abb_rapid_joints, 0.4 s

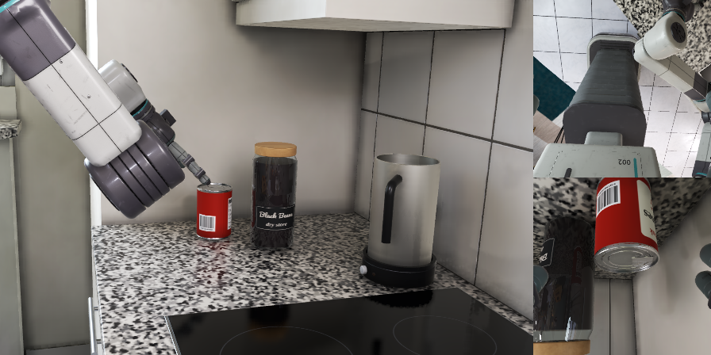R joints 23 31 -51 112 -4 -96 -9, 540 -229 146, 56 -34 -76, 52 86 0, 116, tips 0 -67 146, 12 66 147, -12 66 147. L joints 122 9 -84 67 -63 111 -25, 413 -48 608, 0 0 -100, 0 -100 0, 126, tips 0 75 145, 12 -74 147, -12 -74 147. Torso joints 448. Camera -459 -916 405, 87 44 -21, 46 -89 4
T_ROB_R: MoveAbsJ [22.8,30.9,-51.3,112.3,-3.7,-96.0,-9.2], vmax, fine, tool0;
T_ROB_R: g_MoveTo 116.2;
T_ROB_R: Set_thumb [0.0,-67.1,145.7];
T_ROB_R: Set_index [11.5,66.2,147.0];
T_ROB_R: Set_middle [-11.5,66.2,147.0];
T_ROB_L: MoveAbsJ [122.4,8.6,-84.4,66.8,-63.2,111.0,-25.0], vmax, fine, tool0;
T_ROB_L: g_MoveTo 126.1;
T_ROB_L: Set_thumb [0.0,75.1,145.4];
T_ROB_L: Set_index [11.5,-74.0,146.6];
T_ROB_L: Set_middle [-11.5,-74.1,146.5];
Set_torso [447.6];

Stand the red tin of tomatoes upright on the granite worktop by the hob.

T_ROB_R: MoveAbsJ [23.8,28.8,-52.3,109.6,-5.7,-97.0,-7.2], vmax, fine, tool0;
T_ROB_R: g_MoveTo 116.3;
T_ROB_R: Set_thumb [0.0,-67.3,145.7];
T_ROB_R: Set_index [11.5,66.4,147.2];
T_ROB_R: Set_middle [-11.5,66.4,147.2];
T_ROB_L: MoveAbsJ [122.4,8.6,-84.4,66.8,-63.1,111.0,-25.0], vmax, fine, tool0;
